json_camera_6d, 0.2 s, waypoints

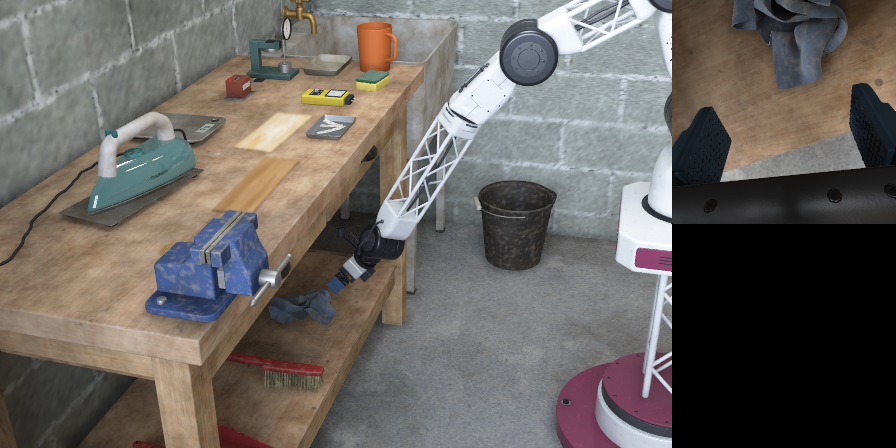R 21 151 2385, -54 55 64, 50 -41 76, 94. Camera 1619, -4 -89 -45
{"arm": {"position": [0.021, 0.151, 2.385], "rotation": [-0.683, -0.729, 0.053, 0.497, -0.411, 0.764], "gripper": 0.094}}

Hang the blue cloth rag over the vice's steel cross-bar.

{"arm": {"position": [-0.017, 0.162, 2.417], "rotation": [-0.657, -0.753, 0.027, 0.497, -0.406, 0.767], "gripper": 0.094}}
